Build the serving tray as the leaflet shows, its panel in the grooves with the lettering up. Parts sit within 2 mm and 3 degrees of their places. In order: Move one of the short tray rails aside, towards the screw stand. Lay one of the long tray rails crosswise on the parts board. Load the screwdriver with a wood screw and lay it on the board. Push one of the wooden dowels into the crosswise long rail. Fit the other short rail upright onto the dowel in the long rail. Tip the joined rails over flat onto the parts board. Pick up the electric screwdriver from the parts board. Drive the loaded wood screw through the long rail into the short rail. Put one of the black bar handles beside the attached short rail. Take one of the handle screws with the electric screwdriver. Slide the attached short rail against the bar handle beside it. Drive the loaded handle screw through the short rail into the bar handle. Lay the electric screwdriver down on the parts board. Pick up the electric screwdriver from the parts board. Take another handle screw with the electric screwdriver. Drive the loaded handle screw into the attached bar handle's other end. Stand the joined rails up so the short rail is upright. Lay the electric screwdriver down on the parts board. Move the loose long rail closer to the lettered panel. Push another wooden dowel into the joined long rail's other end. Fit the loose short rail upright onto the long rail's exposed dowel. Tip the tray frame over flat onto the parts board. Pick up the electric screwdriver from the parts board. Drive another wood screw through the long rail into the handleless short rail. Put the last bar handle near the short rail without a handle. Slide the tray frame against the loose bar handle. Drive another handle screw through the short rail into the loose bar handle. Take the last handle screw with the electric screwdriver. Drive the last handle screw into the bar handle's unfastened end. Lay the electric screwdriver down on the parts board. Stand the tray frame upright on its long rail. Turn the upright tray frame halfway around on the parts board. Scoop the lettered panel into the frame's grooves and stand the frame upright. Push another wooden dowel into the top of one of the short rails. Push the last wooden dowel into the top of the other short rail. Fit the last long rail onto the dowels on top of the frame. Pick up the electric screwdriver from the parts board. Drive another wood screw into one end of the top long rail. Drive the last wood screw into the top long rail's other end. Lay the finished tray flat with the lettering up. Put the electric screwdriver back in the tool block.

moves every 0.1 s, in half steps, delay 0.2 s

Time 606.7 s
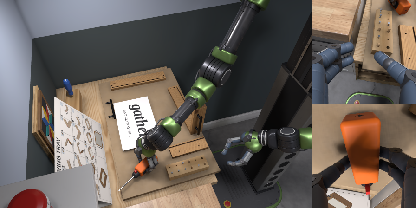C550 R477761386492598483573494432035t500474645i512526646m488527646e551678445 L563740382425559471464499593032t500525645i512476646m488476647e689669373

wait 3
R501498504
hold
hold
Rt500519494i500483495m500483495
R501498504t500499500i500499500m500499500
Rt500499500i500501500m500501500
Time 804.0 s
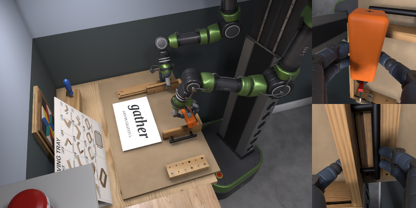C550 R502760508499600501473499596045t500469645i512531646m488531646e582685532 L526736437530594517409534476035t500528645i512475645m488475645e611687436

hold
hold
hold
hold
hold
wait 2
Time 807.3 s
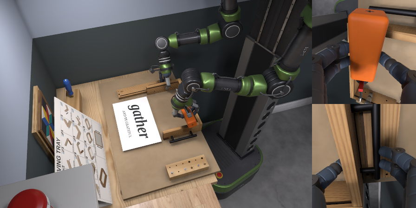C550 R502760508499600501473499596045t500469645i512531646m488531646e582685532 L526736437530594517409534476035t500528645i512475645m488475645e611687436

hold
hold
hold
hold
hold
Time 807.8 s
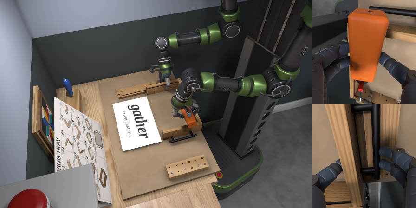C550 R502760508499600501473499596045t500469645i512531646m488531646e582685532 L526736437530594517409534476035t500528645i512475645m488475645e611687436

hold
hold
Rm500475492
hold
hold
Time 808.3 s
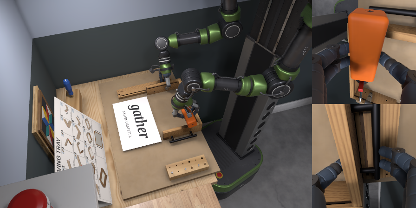C550 R502760508499600501473499596045t500469645i512531646m488531646e582685532 L526736437530594517409534476035t500528645i512475645m488475645e611687436

R503502501
R503506501
R503510501
R503512501
hold
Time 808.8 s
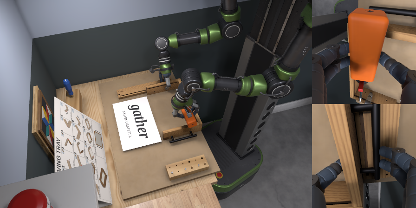C550 R502760508499600501473499596045t500469645i512531646m488531646e582685532 L526736437530594517409533476035t500528645i512475645m488475645e611687436

Rm500475493
R503510501
hold
hold
hold
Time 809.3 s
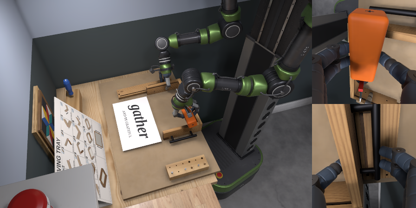C550 R502761508499600501473499596045t500469645i512531646m488531646e582685532 L526736437530594517409533476035t500528645i512475645m488475645e611687436

R503508501
hold
R503510501
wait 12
L497500520500498500500
L493506541
L496518561501502504500
L500530570502508506500
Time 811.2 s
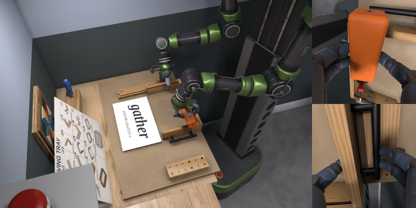C550 R502761508499600501473499596045t500469645i512531646m488531646e582685532 L526736438530594518409534475035t500528645i512475645m488475645e611687436

L491538569500510506500
L477542559
L474548541499502503500
L483554523499500503500
L493560511
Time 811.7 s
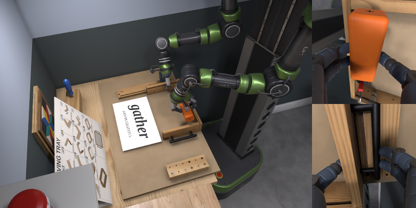C550 R502761508498600501473499596045t500469645i512531646m488531646e582685532 L524743451528595516407531479035t500528645i512475645m488475645e609687438

L498558507
L498550511
L496540518
L494528524
L494520524
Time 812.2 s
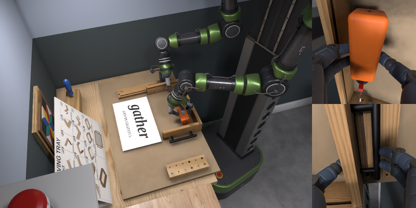C550 R502761508499600501473499596045t500469645i512531646m488531646e582685532 L522756454527595516407530479035t500528645i512475645m488475645e608687438

L495510517
hold
hold
hold
hold
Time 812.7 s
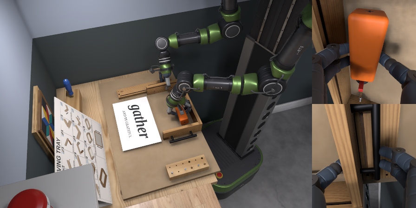C550 R502761508499600501473499596045t500469645i512531646m488531646e582685532 L521759457527595516407530479035t500528645i512475645m488475645e606687439

hold
hold
L498498501
hold
hold
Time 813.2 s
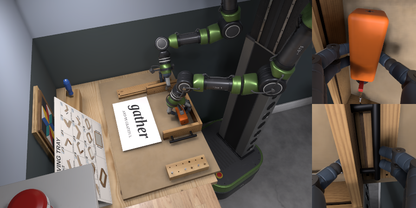C550 R502761508499600501473499596045t500469645i512531646m488531646e582685532 L521759457527595516407530479035t500528645i512475645m488475645e606687439

L500498500
hold
hold
hold
hold
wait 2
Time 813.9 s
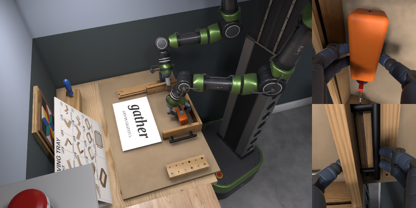C550 R502761508499600501473499596045t500469645i512531646m488531646e582685532 L520759457527595516407530479035t500528645i512475645m488475645e606687439

L498496507
L498494511
L496494512
hold
hold
hold
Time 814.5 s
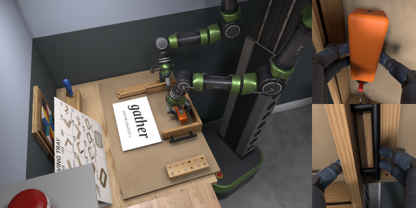C550 R502761508499600501473499596045t500469645i512531646m488531646e582685532 L520758458527595516407530479035t500528645i512475645m488475645e605686439

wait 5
L501496502
L499496503
hold
hold
hold
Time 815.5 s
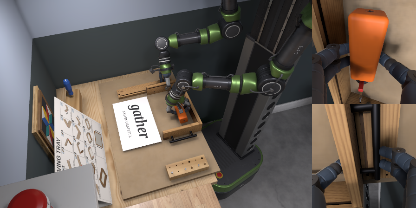C550 R502761508499600501473499596045t500469645i512531646m488531646e582685532 L520758459527595516407530479035t500528645i512475645m488475645e605686439

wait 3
Rt500528490
hold
L501498504
L500498506
L499498509
L498498511
L496498512
L496498512
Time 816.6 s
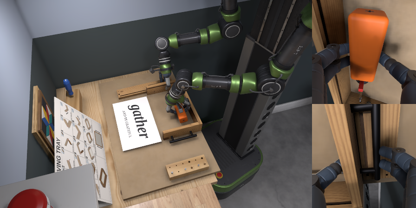C550 R502761508499600501473499596045t500469645i512531646m488531646e582685532 L520758460527595516407530479035t500528645i512475645m488475645e605686440

L496496512
L496496512
L496496512
L496496512
L496496514
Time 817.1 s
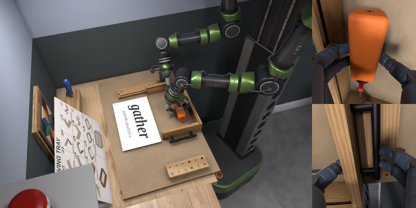C550 R502761508499600501473499596045t500469645i512531646m488531646e582685532 L519758462527595516407530479035t500528645i512475645m488475645e603686440

L496498514
L496498514
L500498500
Ri500476493
Rm500474492
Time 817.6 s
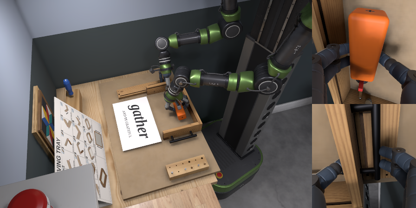C550 R502761508499600501473499596045t500469644i512531646m488531646e582685531 L518758464527595515407530479035t500528645i512475645m488475645e602686441

hold
hold
hold
Rm500475493
hold
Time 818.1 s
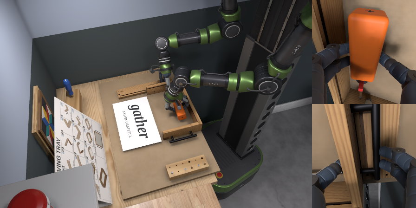C550 R502761508499600501473499596045t500469644i512531646m488531646e582685532 L518758463527595516407530479035t500528645i512475645m488475645e603686440

hold
L499498504
L501498508
L500498511
L500498511
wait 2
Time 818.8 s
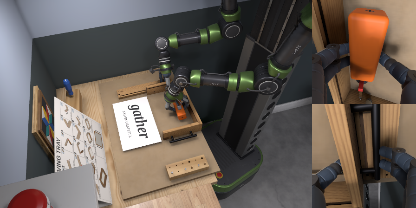C550 R502761508499600501473499596045t500469644i512531646m488531646e582685532 L519758464527595515407530479035t500528645i512475645m488475645e603686441

hold
hold
hold
L498498511
hold
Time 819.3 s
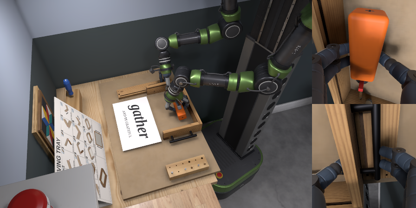C550 R502761508499600501473499596045t500469644i512531646m488531646e582685531 L519758464527595515407530479035t500528645i512475645m488475645e603686441

Rt500528491 L499498509
hold
L498496511
hold
L497496510
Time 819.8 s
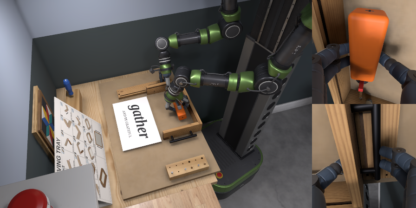C550 R502761508499600501472498596045t500469644i512531646m488531646e582685532 L519758464527595515407530479035t500528645i512475645m488475645e603686441

Rm500474492
L497498510
hold
L498498511
hold
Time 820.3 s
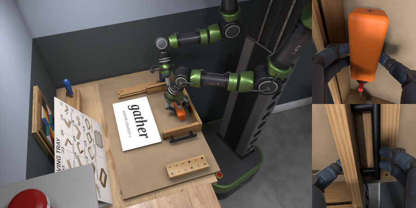C550 R502761508498600501472498596045t500469644i512531646m488531646e582685532 L519758464527595515407530479035t500528645i512475645m488475645e603686441

hold
hold
L499496509
hold
L498498511
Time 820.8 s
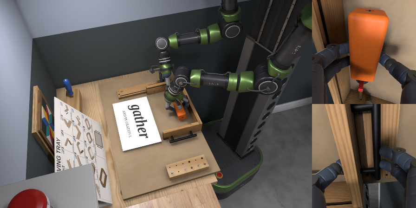C550 R502761508498600501472498596045t500469644i512531646m488531646e582685532 L519758464527595515407530479035t500528645i512475645m488475645e603686441

hold
L497498510
hold
hold
hold
